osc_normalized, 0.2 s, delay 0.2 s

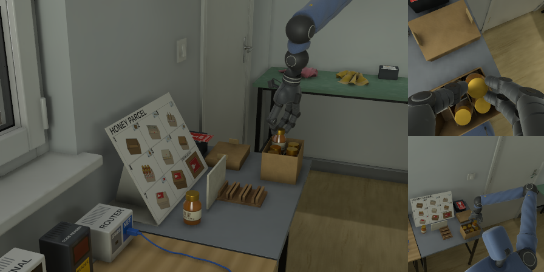R 735 -242 145, 19 -16 -97, -40 -92 7, 27, tips 0 -25 176, 15 25 178, -15 25 178. Base. Camera 349 1289 661, 38 -86 -33, -91 -41 2

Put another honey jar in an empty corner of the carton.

[0.001, -0.001, -0.057, 0.000, 0.000, 0.000, 0.83, 0.000, -0.019, 0.009, 0.000, 0.019, 0.007, 0.000, 0.015, 0.001, 0.000, 0.000, 0.000]
